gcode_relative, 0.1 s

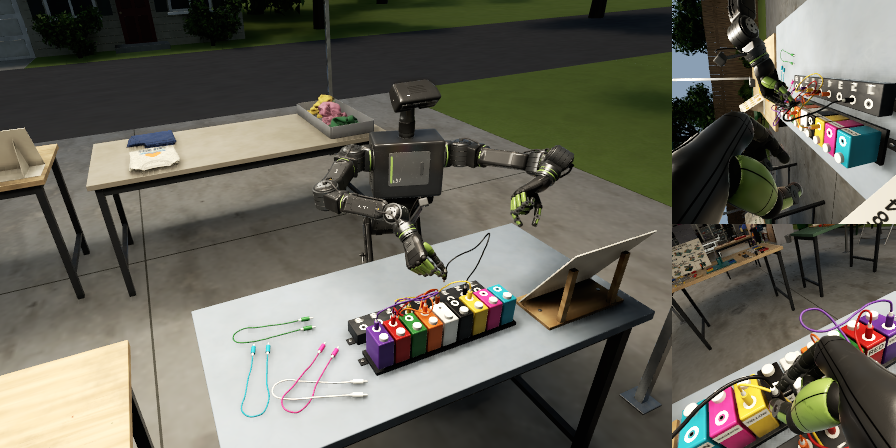R 702 -16 169, 28 72 -63, 93 -37 -1, 1, tips 15 37 124, 16 60 125, 6 45 64, -10 43 57, -21 41 52. L 632 243 276, 71 -9 -70, 13 99 0, 13, tips 15 -27 124, 15 -67 125, 6 -44 74, -10 -40 66, -22 -39 60. Base. Camera 1755 -350 935, -87 3 -49, 5 100 -4

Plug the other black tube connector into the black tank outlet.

T1 G91 G1 X11.4 Y4.5 Z-5.3 A1.1 B-0.4 C-0.7 S0.0
T1 M100 (thumb) -0.2 2.0 -0.5
T1 M100 (index) 0.0 -1.5 -0.5
T2 G91 G1 X0.0 Y0.0 Z0.0 A0.0 B0.0 C0.0 S13.0
